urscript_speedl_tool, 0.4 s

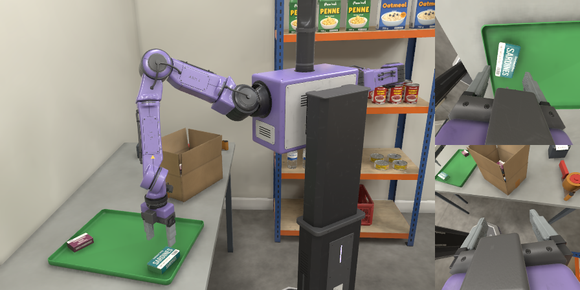R 272 478 1701, -77 61 -18, -23 0 97, 94. L -209 677 1006, 0 100 0, -88 0 48, 73. Base. Camera 777, -2 35 94, 100 4 0

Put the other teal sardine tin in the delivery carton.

speedl(in_tool([0.000, 0.000, 0.000, 0.00, 0.00, 0.00]), a=5) # right
rq_move(1) # right
speedl(in_tool([0.032, -0.001, 0.138, -0.01, -0.17, 0.03]), a=5) # left
rq_move(47) # left
set_base([0.000, 0.000, 0.000])
